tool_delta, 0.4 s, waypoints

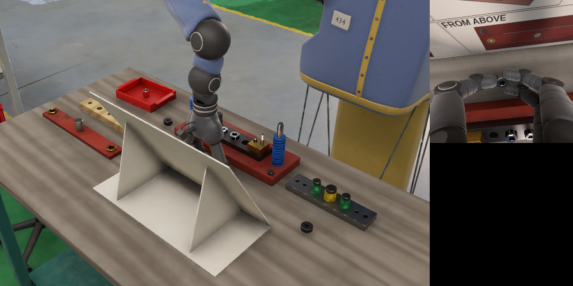R -32 789 1006, -1 100 2, -61 -2 79, 10, tips 0 -19 157, 15 13 160, -15 14 160. Camera 1651, -1 58 82, 100 1 0

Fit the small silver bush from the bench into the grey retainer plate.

R496500477495500505490t500505498i500495498m500494497
